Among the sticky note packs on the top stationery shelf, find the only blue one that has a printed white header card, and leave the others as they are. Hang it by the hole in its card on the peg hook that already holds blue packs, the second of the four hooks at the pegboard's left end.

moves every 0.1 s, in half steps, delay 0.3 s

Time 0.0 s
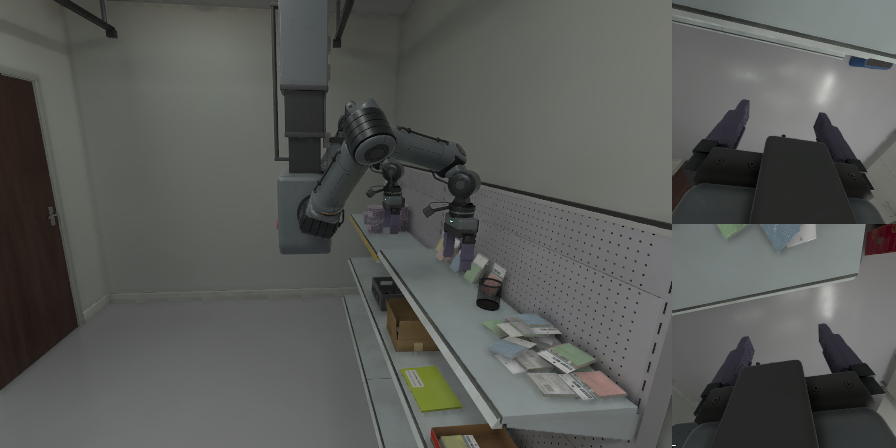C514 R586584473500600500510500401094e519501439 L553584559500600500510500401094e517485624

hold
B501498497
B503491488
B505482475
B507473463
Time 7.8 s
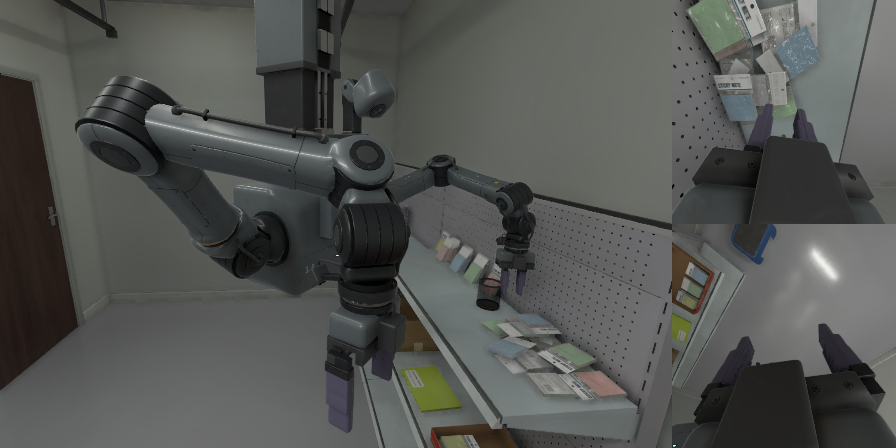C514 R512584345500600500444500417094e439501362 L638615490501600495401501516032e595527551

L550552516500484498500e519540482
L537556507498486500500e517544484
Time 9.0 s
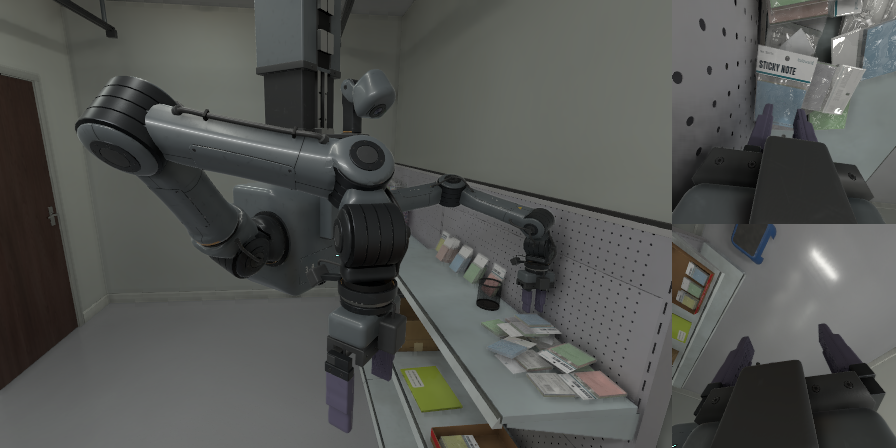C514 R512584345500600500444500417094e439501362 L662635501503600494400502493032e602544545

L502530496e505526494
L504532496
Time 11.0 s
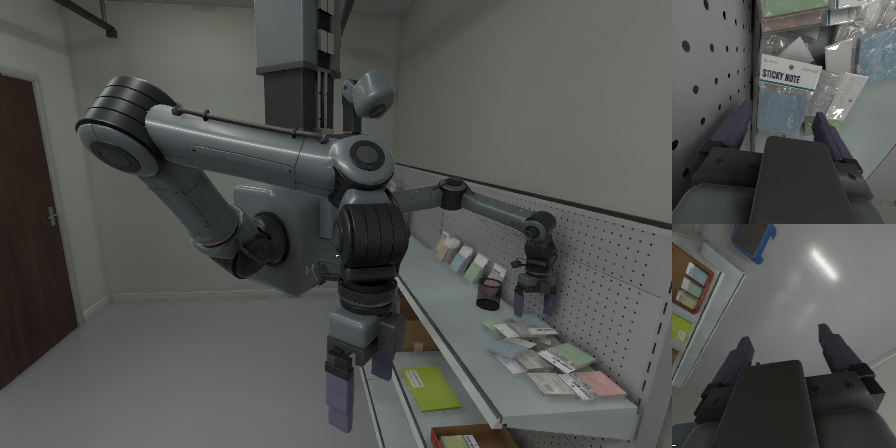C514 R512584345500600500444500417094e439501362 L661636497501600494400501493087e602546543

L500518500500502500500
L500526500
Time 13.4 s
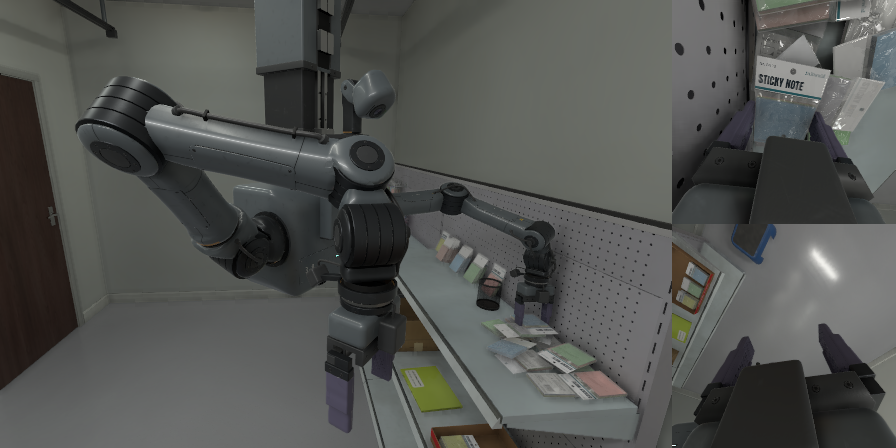C514 R512584345500600500444500417094e439501362 L661644497501600493400501494077e603550542

L484442503497484492500
L486444505495474486500
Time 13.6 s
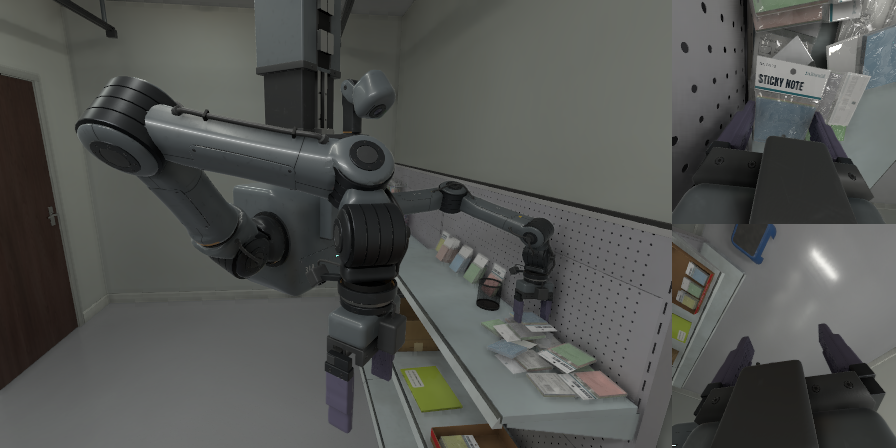C514 R512584345500600500444500417094e439501362 L660641497501600493400501494077e603549544

L487446507494470482500
L487444507494468482500
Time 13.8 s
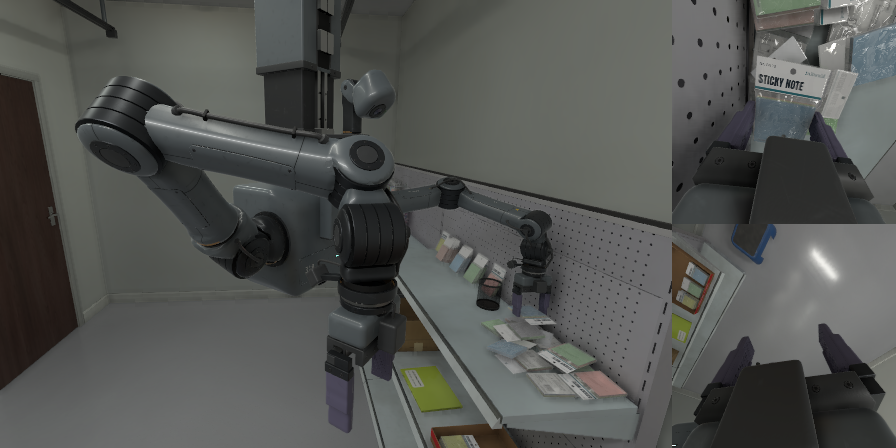C514 R512584345500600500444500417094e439501362 L658635497503600493401503490077e601546547

L489444507492468483500
L489444509492468483500
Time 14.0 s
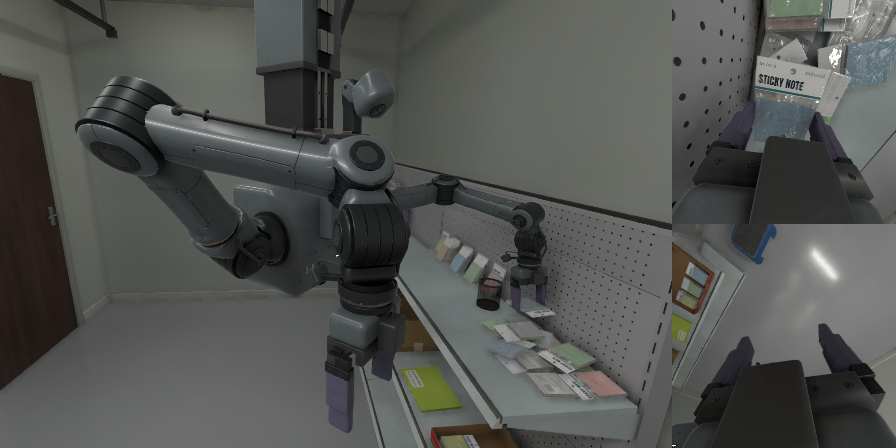C514 R512584345500600500444500417094e439501362 L656629498510599491403508479077e599544553

L487444507494468482500
L487446507494470482500
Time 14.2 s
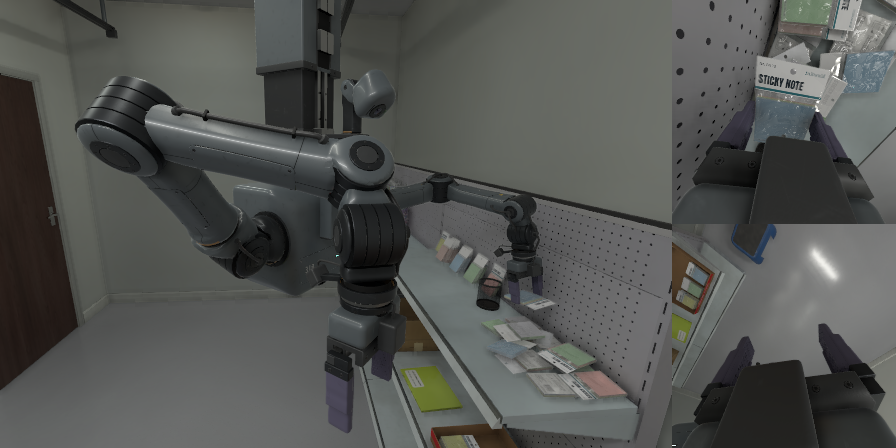C514 R512584345500600500444500417094e439501362 L655622499518598491407514467077e596544559

L487444509492470483500
L487444509492468483500e484484519
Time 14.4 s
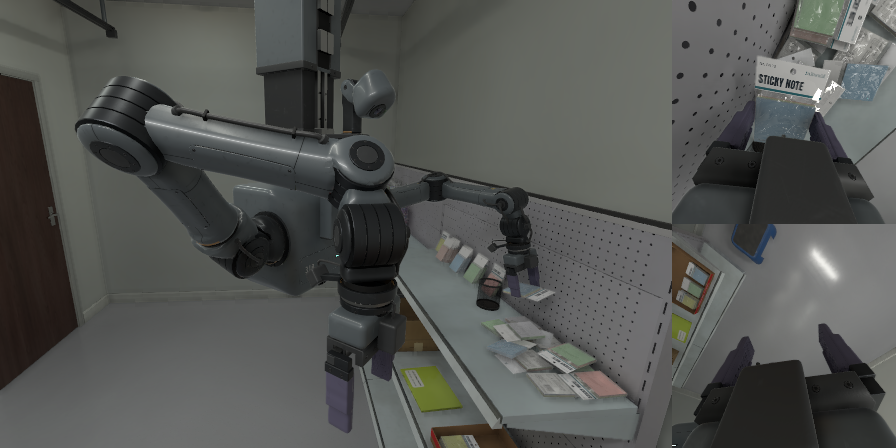C514 R512584345500600500444500417094e439501362 L654616500526596491413520455077e594543564

L487444509494468482500e487472509
L487444509495468484500e488470505
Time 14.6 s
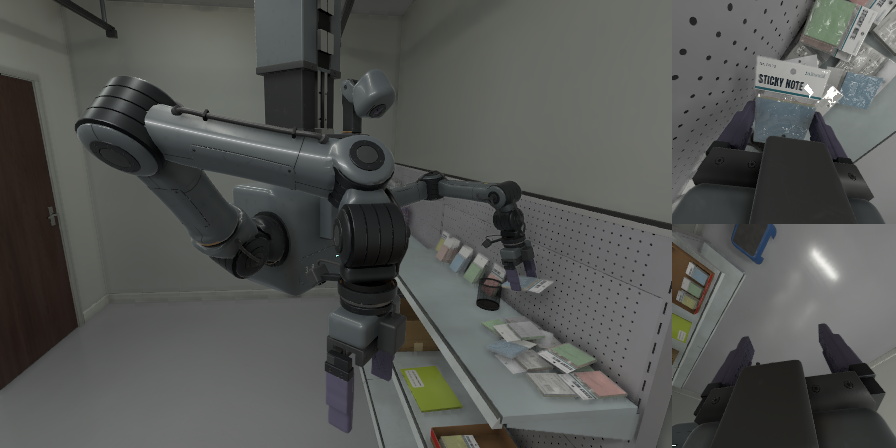C514 R512584345500600500444500417094e439501362 L652610501534594492420524445077e592543567

L487444509493468485500e486458499
L487444509494468482500e482444498
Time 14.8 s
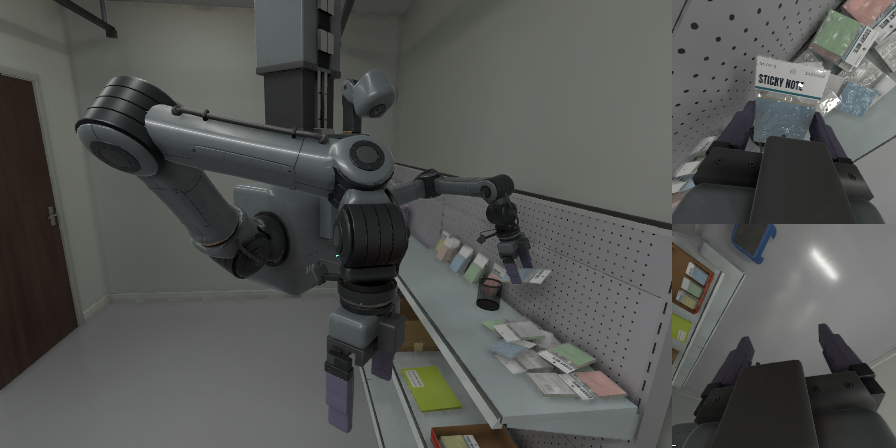C514 R512584345500600500444500417094e439501362 L651604502541591494429528435077e590542570

L489448509495472484500e481440492
L491458509495476486500e481446492
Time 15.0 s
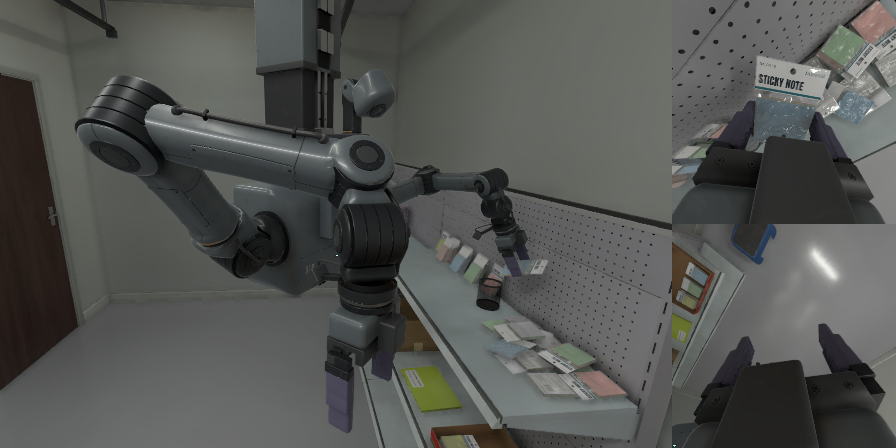C514 R512584345500600500444500417094e439501362 L649598503547588497440530426077e588538571

L493470507497482490500e485460491
L494482505499490494500e491476493
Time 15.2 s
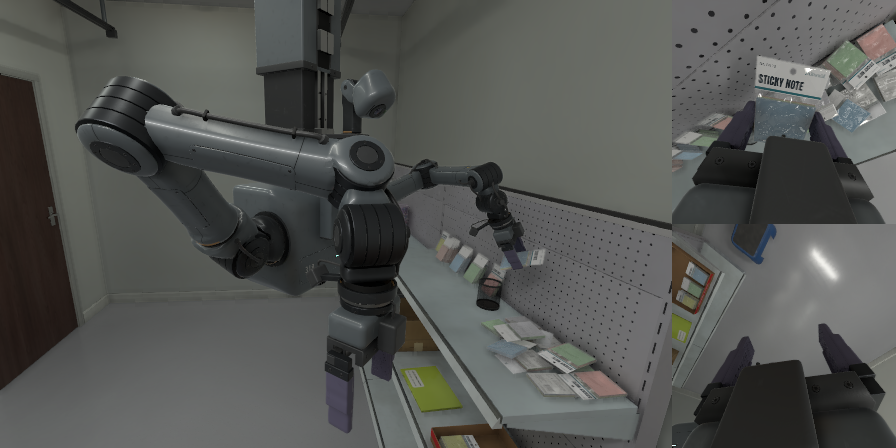C514 R512584345500600500444500417094e439501362 L648591504554584501451532419077e586533570

L498492502500494498500e498490496
Le498496500
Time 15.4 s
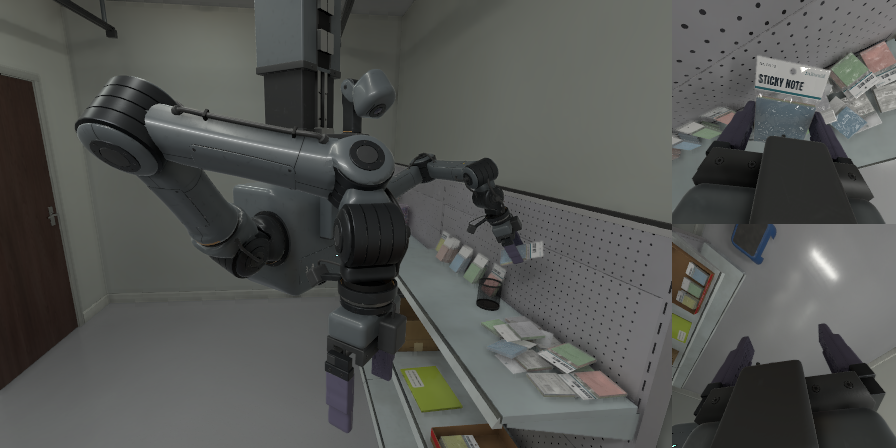C514 R512584345500600500444500417094e439501362 L647587505557582504460533415077e584527570

L500500500
hold
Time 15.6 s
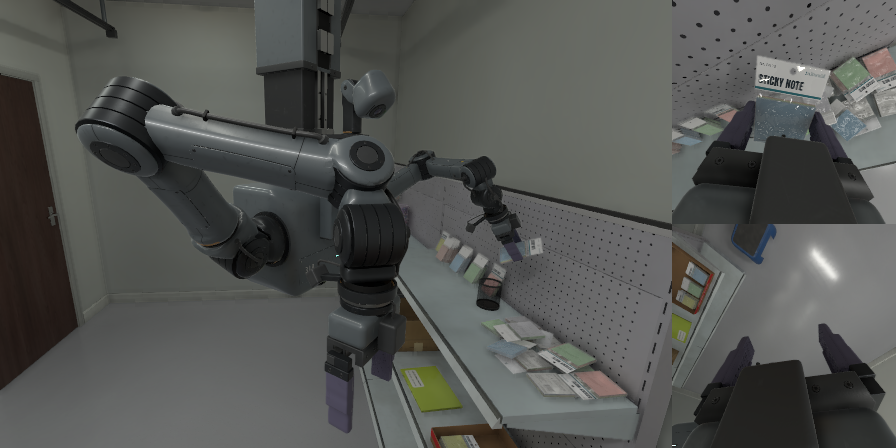C514 R512584345500600500444500417094e439501362 L646586505559581506463533413077e583524569

hold
B499501500
B496503500
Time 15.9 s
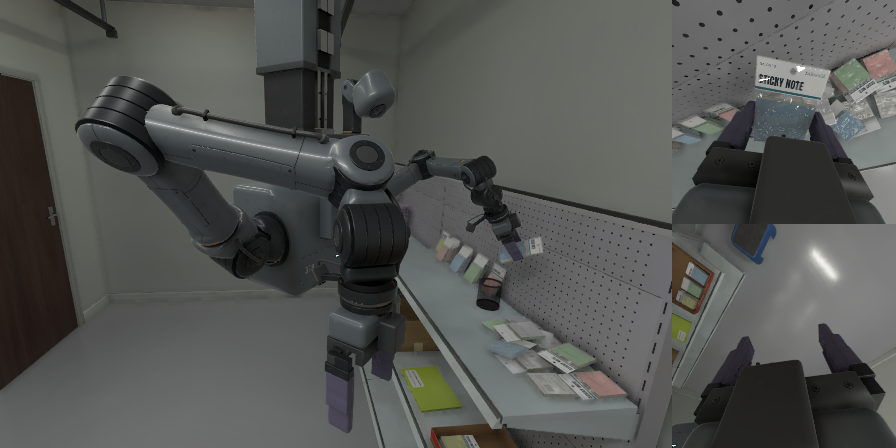C514 R512584345500600500444500417094e439501362 L646585505558581506463533413077e583523569

B493506500
B491508500
B489510500
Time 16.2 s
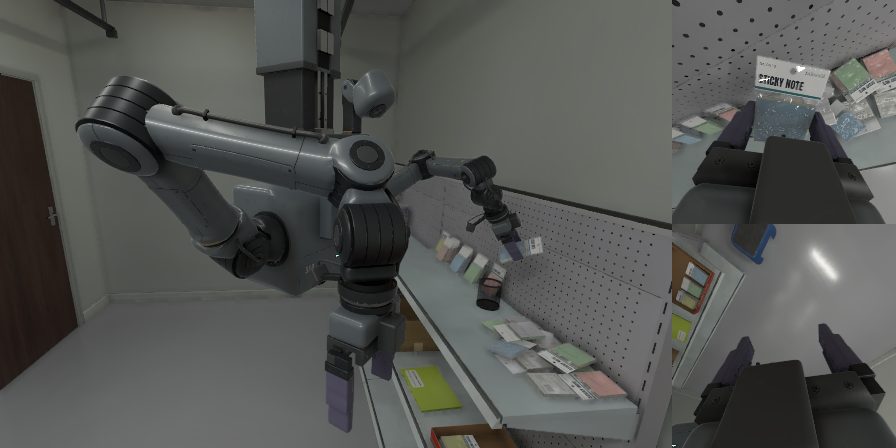C514 R512584345500600500444500417094e439501362 L646585505558581506463533413077e583523569

B486512500
B484514500
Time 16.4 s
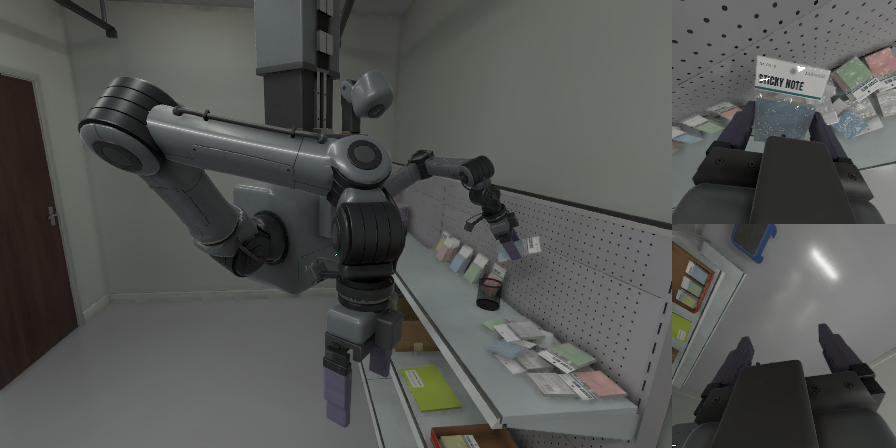C514 R511584347500600500444500417094e438501364 L645585508558581506463533413077e583523571

B481516500
B479518500
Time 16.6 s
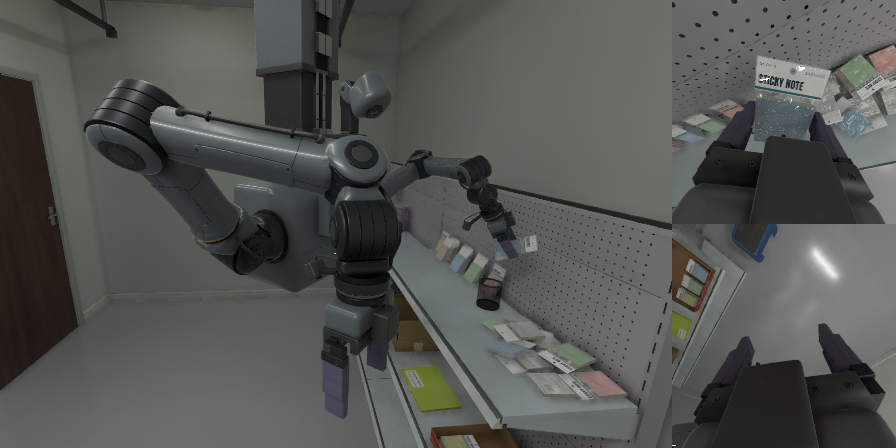C514 R510584351500600500444500417094e438501367 L645585511558581506463533413077e582523574

B476520500
B474522500
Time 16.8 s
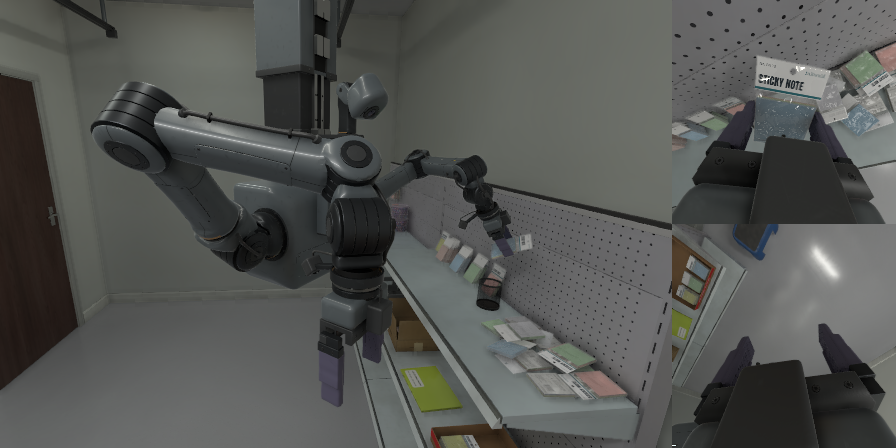C514 R509584356500600500444500417094e436501371 L643585516558581506463533413077e581523578

B472524500
B470526500
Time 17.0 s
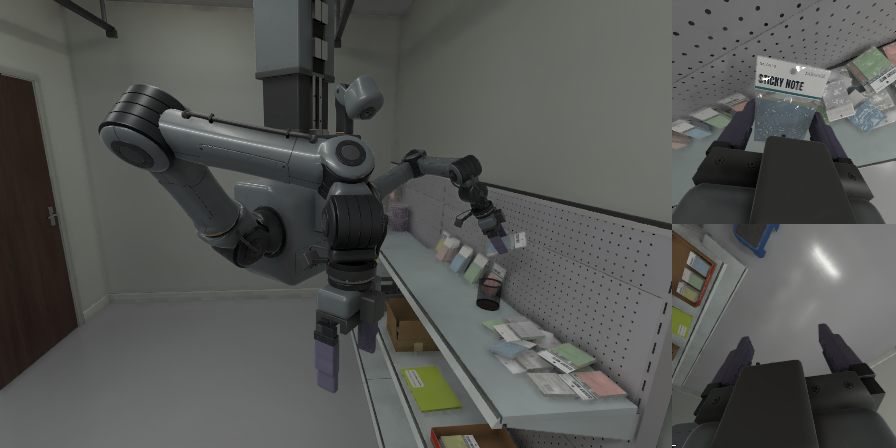C514 R507584362500600500444500417094e435501377 L642585522558581506463533413077e579523584

B468528501
B465529501
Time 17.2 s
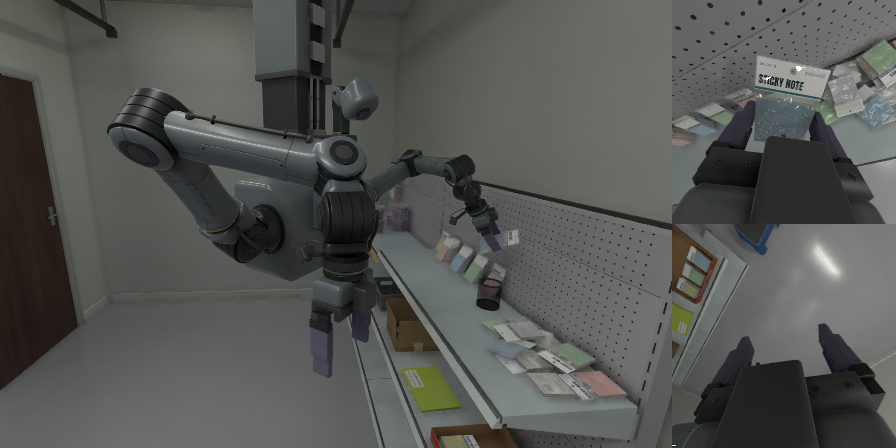C514 R505584369500600500444500417094e433501384 L640585530558581506463533413077e577523591

B463531500
B462533500
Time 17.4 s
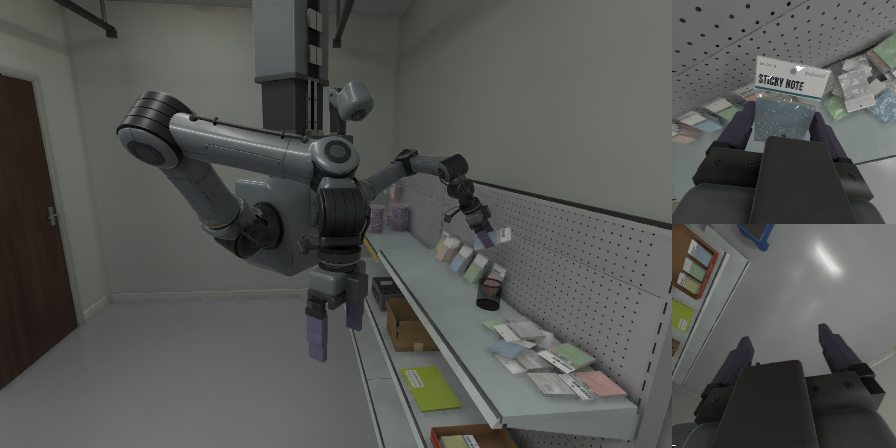C514 R503584378500600500444500417094e431501393 L637585538558581506463533413077e575523600

B460535500
B458536500
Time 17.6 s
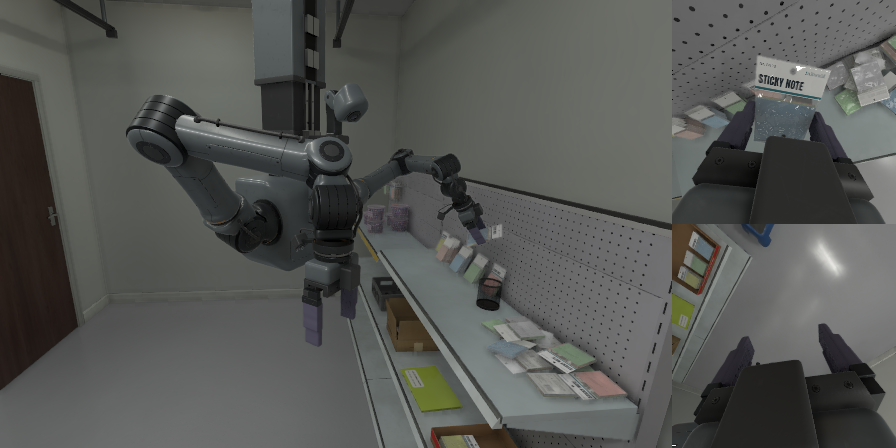C514 R500584388500600500444500417094e428501402 L634585549558581507464533413077e572523609

B456537500
B454539500
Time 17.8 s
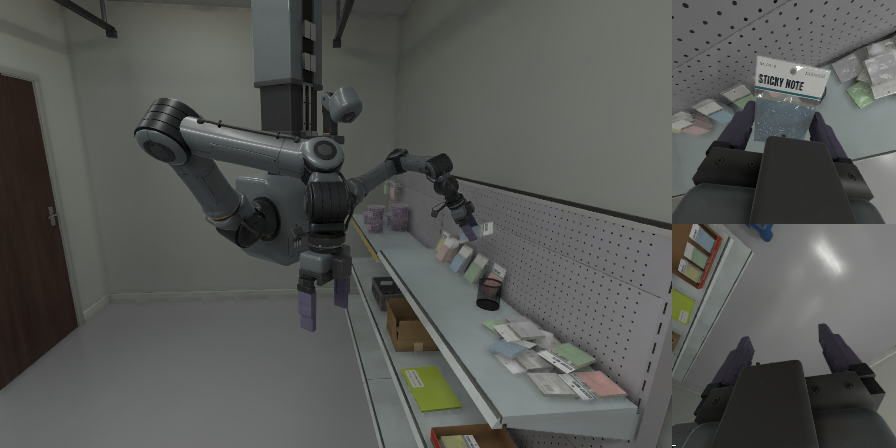C514 R497584399500600500444500417094e425501413 L632585560558581507464533413077e569523620

B453540500
B452541500
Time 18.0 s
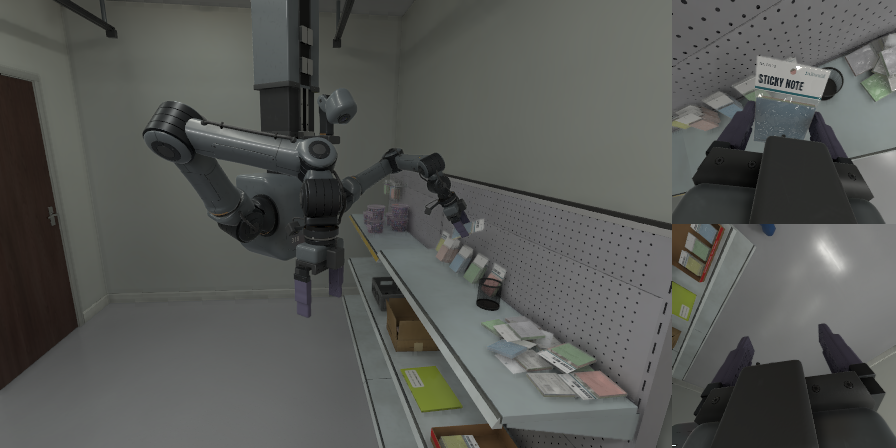C514 R494584411500600500444500417094e422501425 L628585572558581507464533413077e566523632

B450542500
B449543500
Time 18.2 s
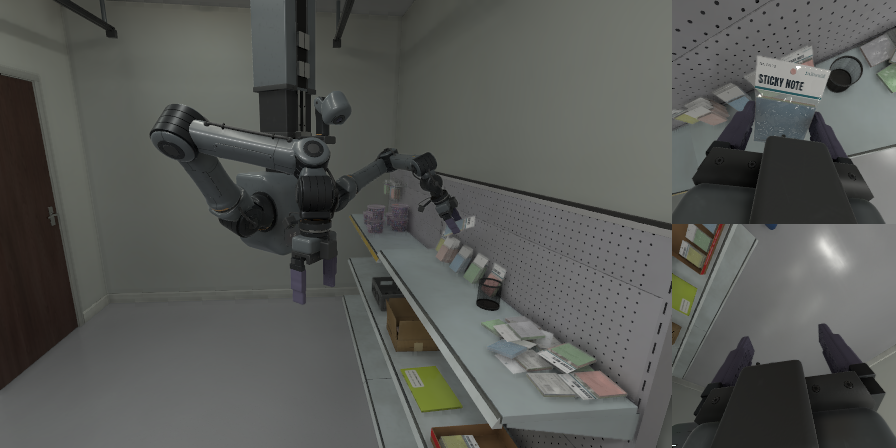C514 R490584424500600500444500417094e418501438 L625585585558581507464533413077e562523645

B448545500
B447546500
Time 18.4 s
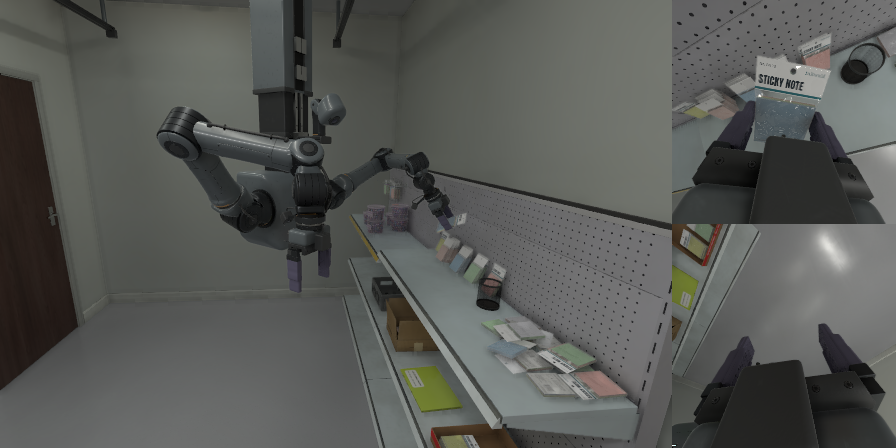C514 R487584438500600500444500417094e415501451 L621585598558581506464533413077e559523658

B446546500
B445546501
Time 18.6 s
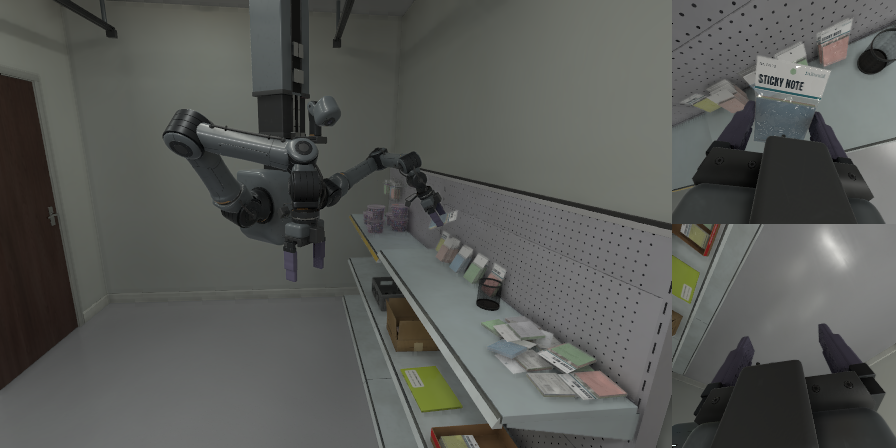C514 R483584452500600500444500417094e411501465 L617585613558581507464533413077e555523672

B445547501
B444548500
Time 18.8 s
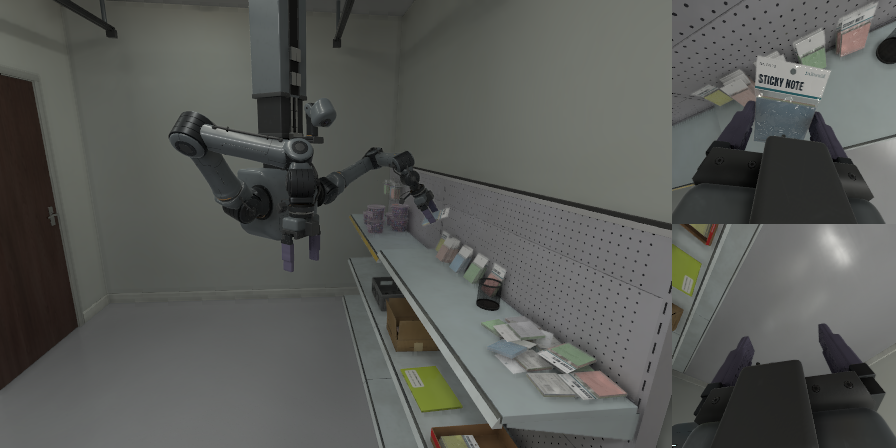C514 R479584467500600500444500417094e407501480 L613585628558581507464533413077e551523688

B443549500
B443549500
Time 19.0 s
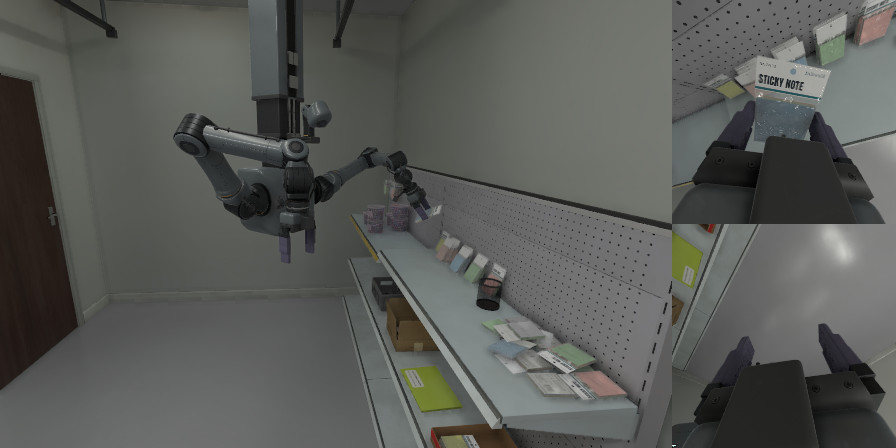C514 R474584483500600500444500417094e403501496 L608585644558581507464533413077e546523703

B443548500
B443548500
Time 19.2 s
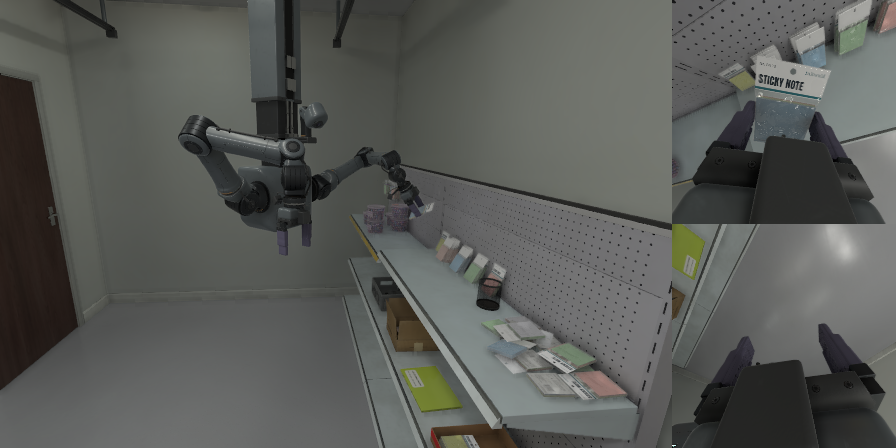C514 R470584499500600500444500417094e398501511 L604585660558581507464533413077e542523719

B443549500
B443549500
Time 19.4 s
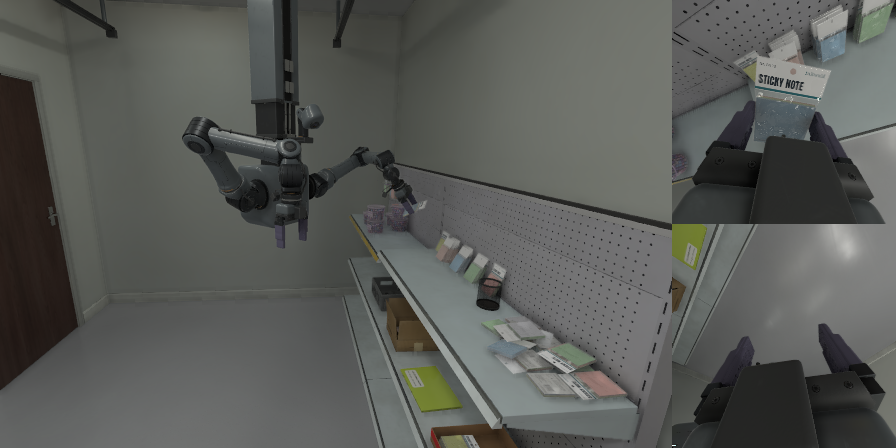C514 R466584515500600500444500417094e394501528 L600585676558581507464533413077e538523735

B443549500
B443549500
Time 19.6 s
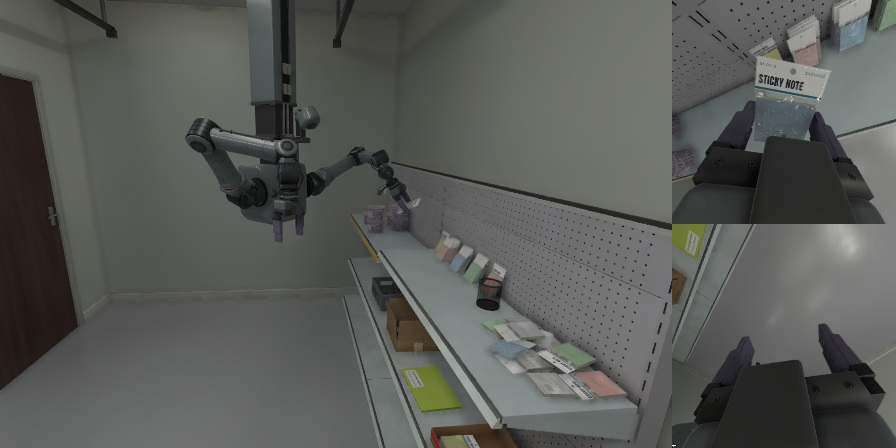C514 R461584531500600500444500417094e389501544 L595586692558581507464533413077e533523751

B444548500
B444547501
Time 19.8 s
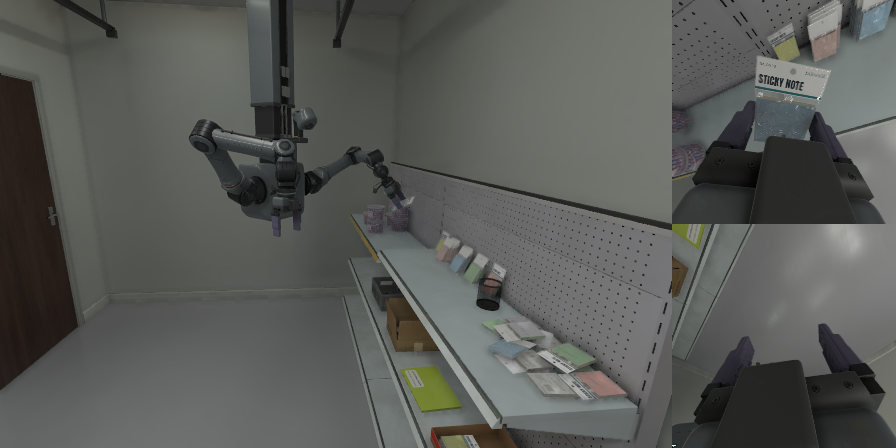C514 R457584547500600500444500417094e385501560 L591585708558581507464533413077e529523767

B445547501
B446547500
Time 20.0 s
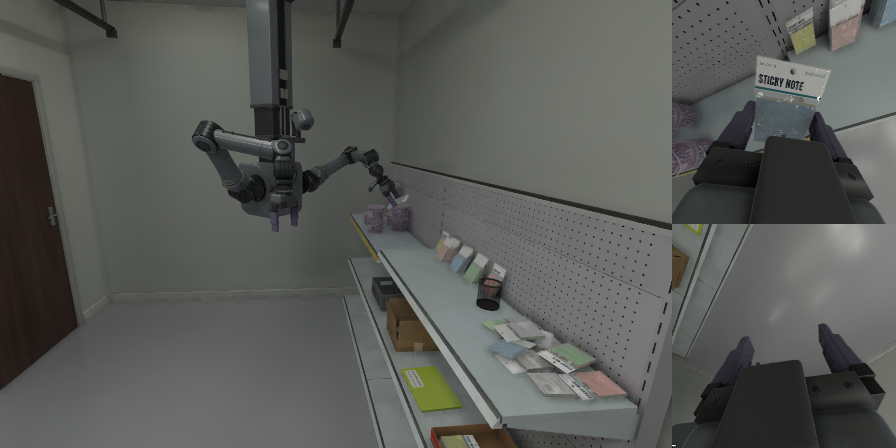C514 R453584563500600500444500417094e381501576 L586585724558581507464533413077e524523783

B447546500
B448544500
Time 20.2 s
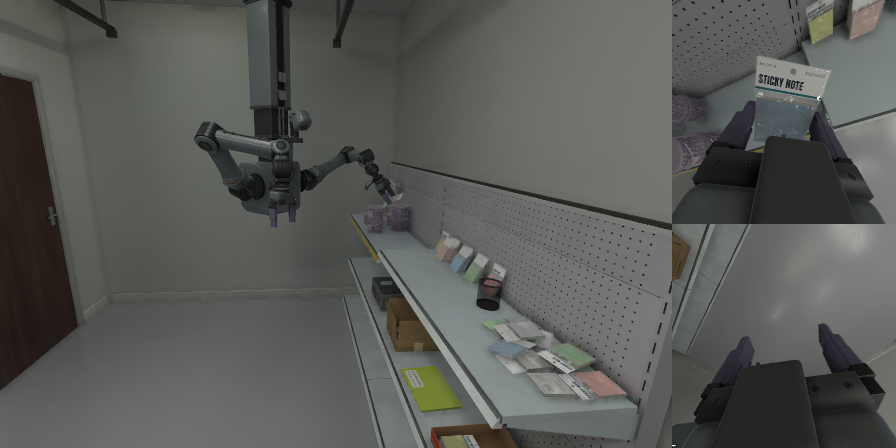C514 R448584579500600500444500417094e376501591 L582585740558581507464533413077e520523799

B449543500
B450543500
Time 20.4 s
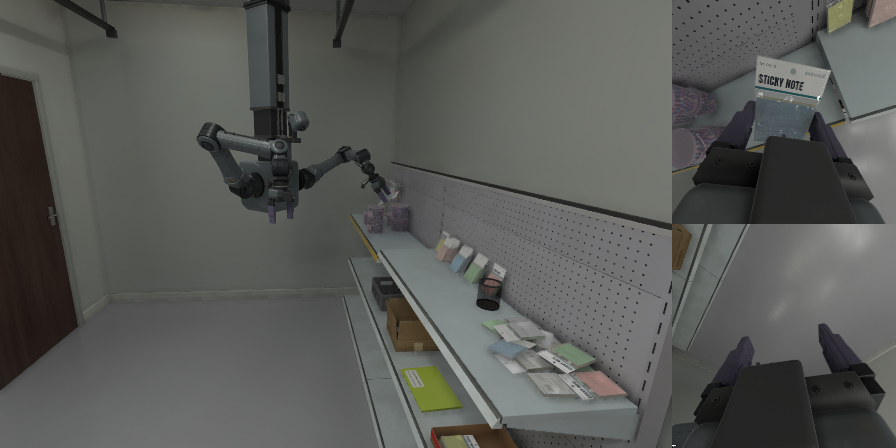C514 R444584594500600500444500417094e372501607 L578585755558581507464533413077e516523814

B451542500
B452540500
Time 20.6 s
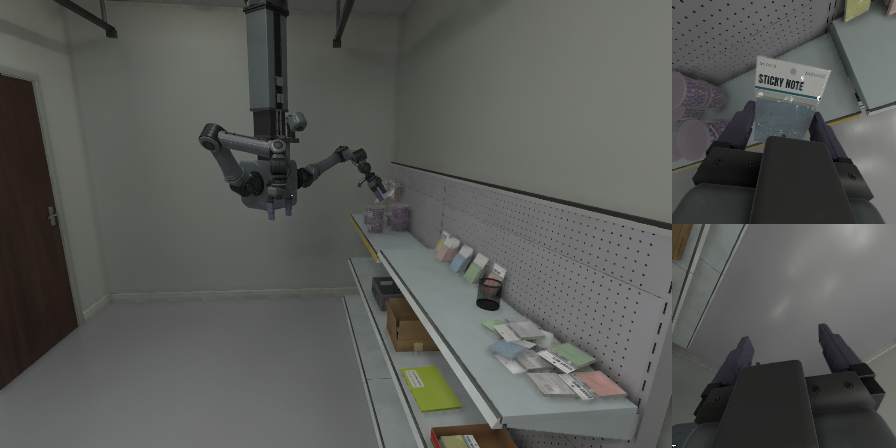C514 R440584609500600500444500417094e368501622 L574585770558581507464533413077e512523829

B454539500
B456538500
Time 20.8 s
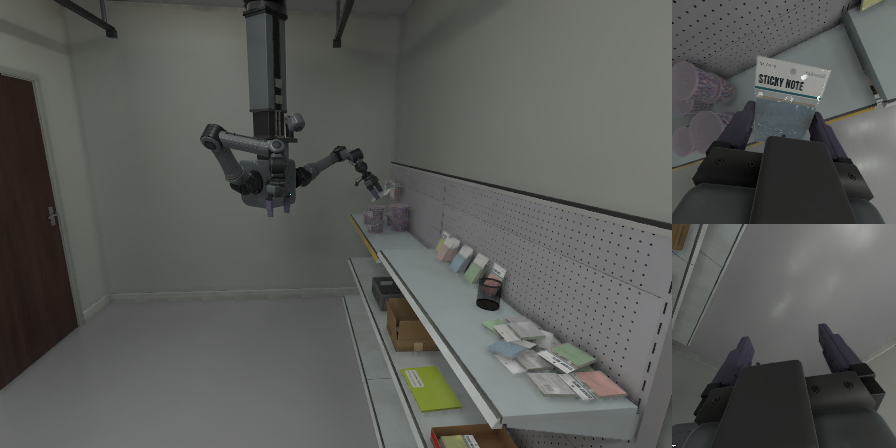C514 R436584623500600500444500417094e364501636 L570585784558581507464533413077e508523843

B457537500
B459535500
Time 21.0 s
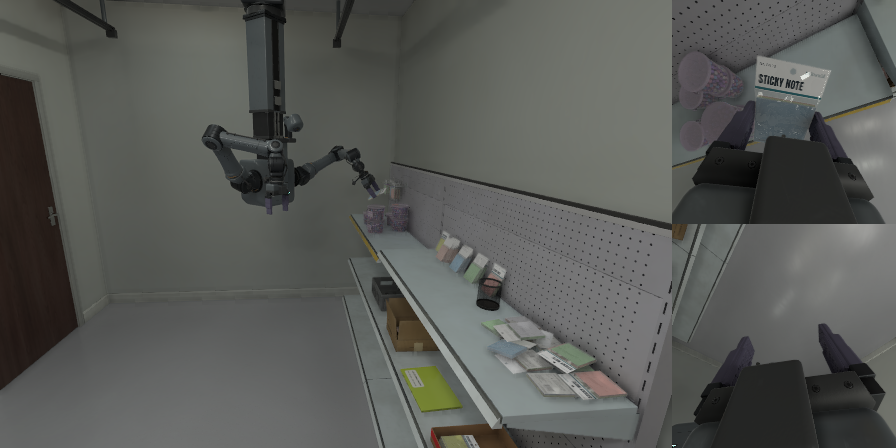C514 R433584636500600500444500417094e361501649 L566585797558581507464533413077e504523857

B461533500
B463531500
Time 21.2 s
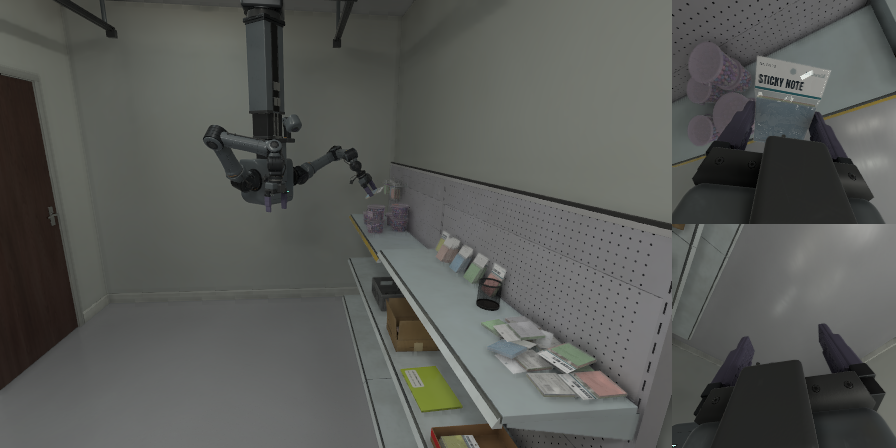C514 R429584648500600500444500417094e357501662 L563585809558581507464533413077e501523869

B465530500
B467528501
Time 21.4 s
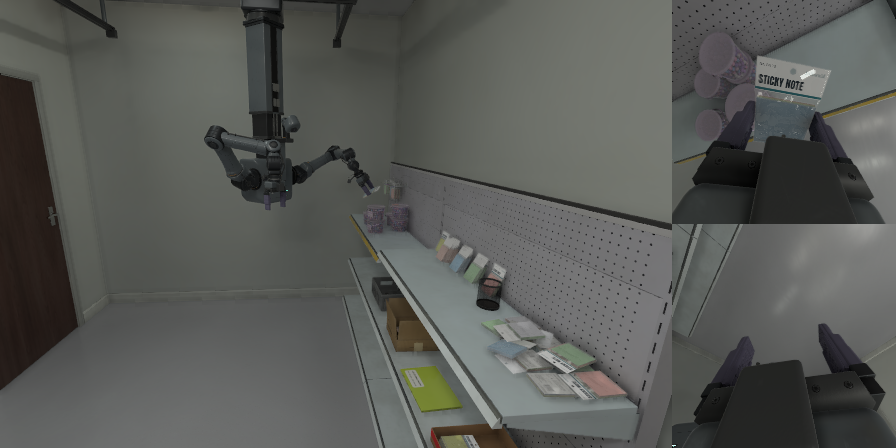C514 R426584660500600500444500417094e354501673 L560586821558581507464533413077e497523881

B469526501
B471525500
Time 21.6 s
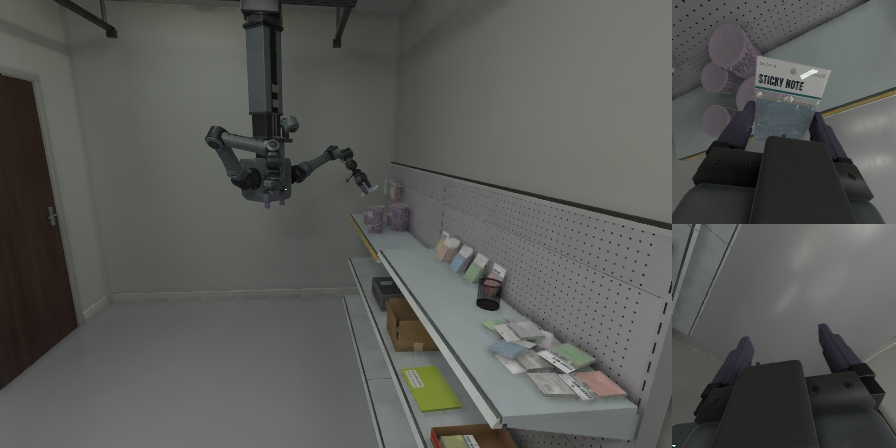C514 R423584670500600500444500417094e351501684 L557585831558581507464533413077e494523891

B474523500
B476521500
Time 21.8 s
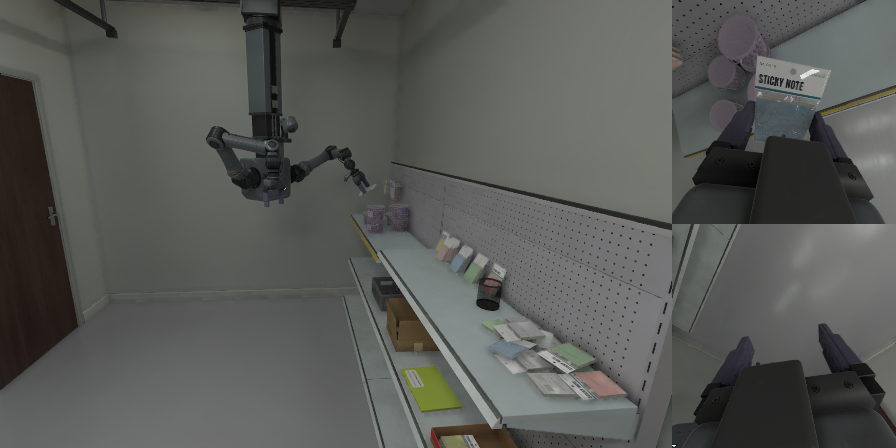C514 R421584679500600500444500417094e349501693 L554585840558581507464533413077e492523901

B478518500
B481516500
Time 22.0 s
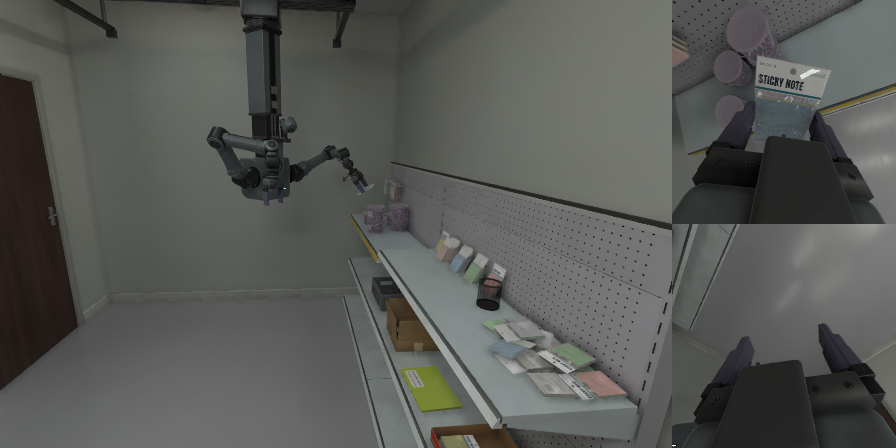C514 R419584687500600500444500417094e346501701 L552586848558581507464533413077e489523909

B484514500
B486513500
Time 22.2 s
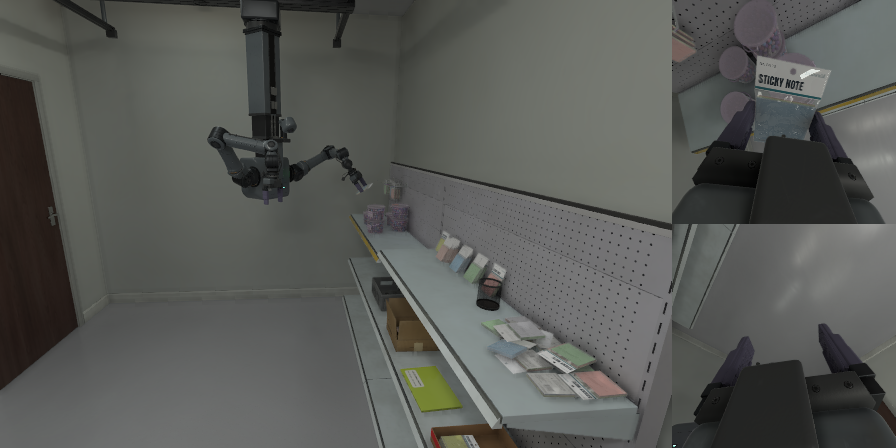C514 R417584693500600500444500417094e344501708 L550585855558581507464533413077e487523916

B488510500
B490508500
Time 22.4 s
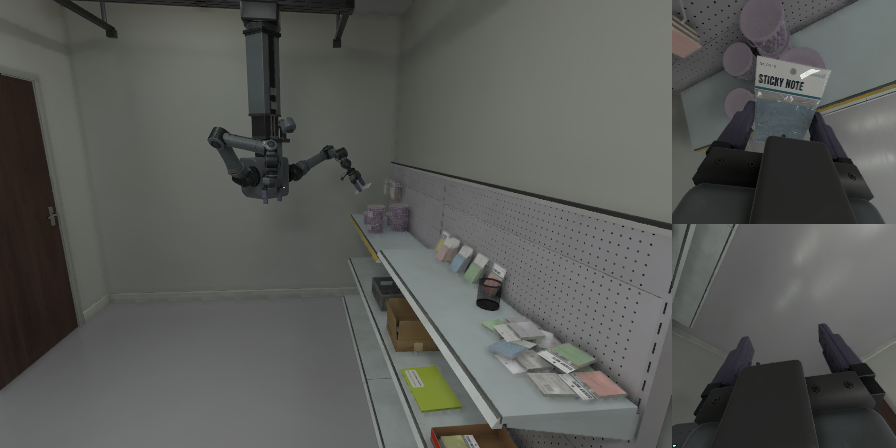C514 R415584698500600500444500417094e343501714 L549586860558581507464533413077e486523922

B493506500
B496504500
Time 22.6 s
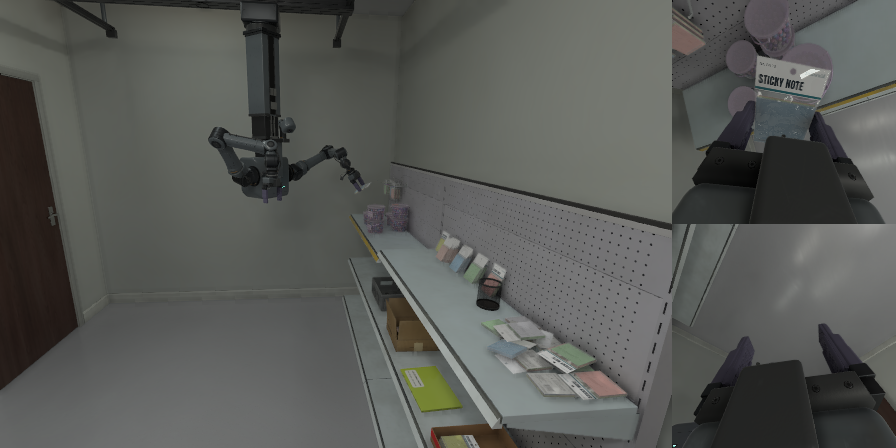C514 R415584702500600500444500417094e342501718 L548585864558581507464533413077e485523926

hold
hold
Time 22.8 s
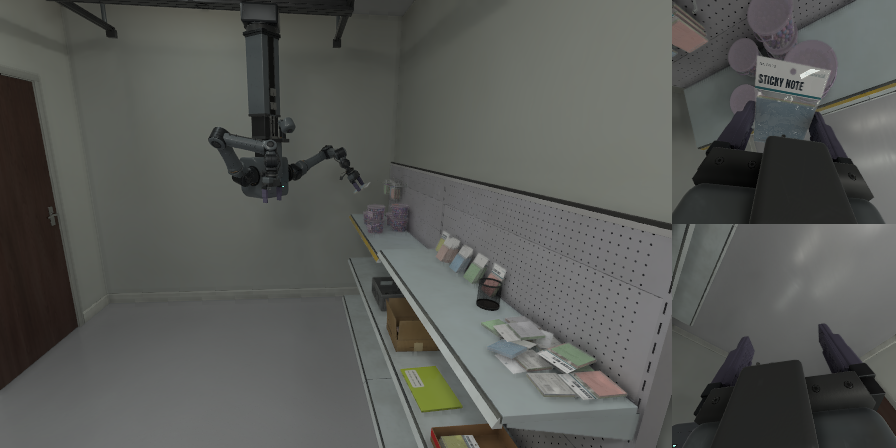C514 R414584705500600500444500417094e341501721 L547586866558581507464533413077e484523928

hold
hold
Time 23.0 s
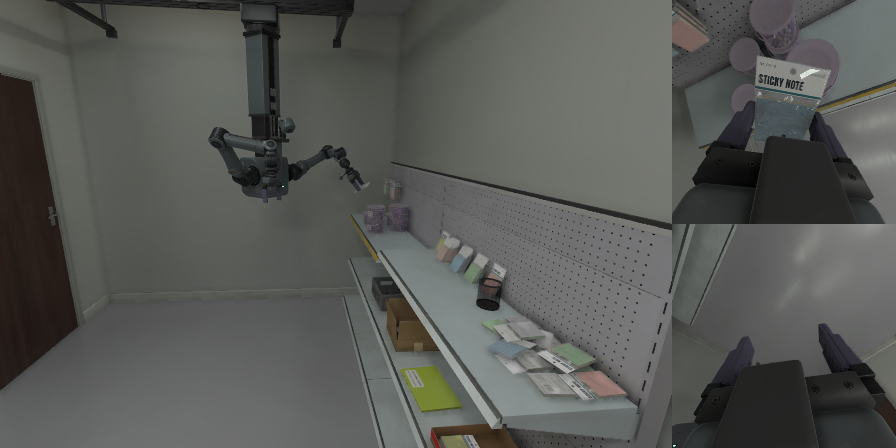C514 R414584706500600500444500417094e341501722 L547585867558581507464533413077e484523930

hold
L502500502
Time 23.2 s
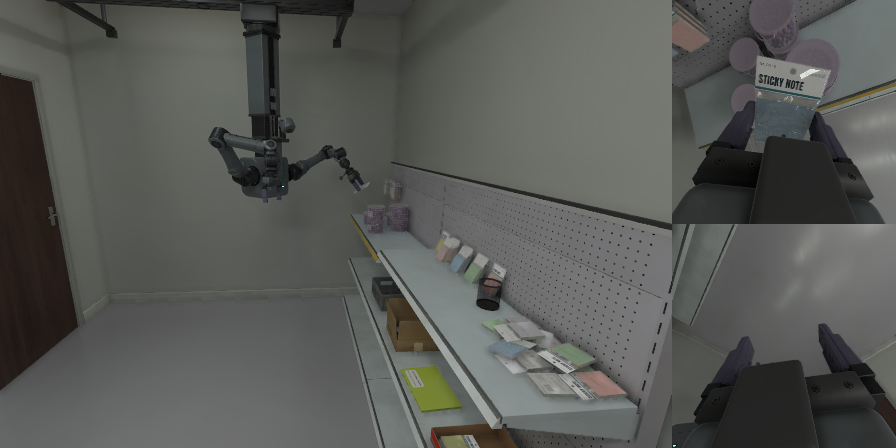C514 R414584705500600500444500417094e341501722 L547585867558581507464533413077e484523930

L504500504500500498500
L509500511497498494500
L516500521493494493500
